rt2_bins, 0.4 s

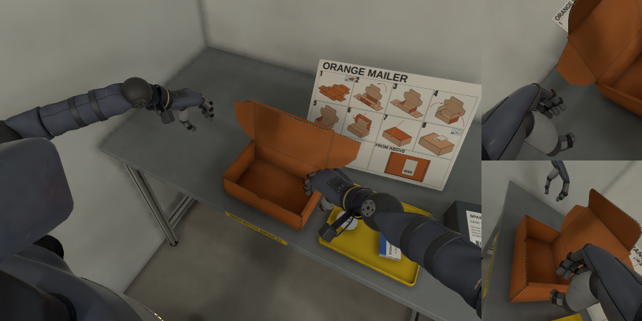R 547 -119 987, 18 24 -95, 47 83 30, 27, tips 15 26 124, 21 68 125, 4 68 125, -12 68 122, -28 70 109. L 607 265 1027, 16 -7 -98, -91 37 -18, 40, tips 15 -20 124, 21 -75 125, 4 -74 125, -13 -75 122, -27 -77 110. Base. Camera 111 -223 1675, 51 37 -78, 51 -86 -7

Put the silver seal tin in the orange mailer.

0 132 116 127 142 130 79 161 128 125 128 128 131 128 128 131 128 128 131 129 128 132 128 128 128 128 128 128 128 149 128 128 128 128 128 128 128 128 128 128 128 128 128 128 128 128 128 128
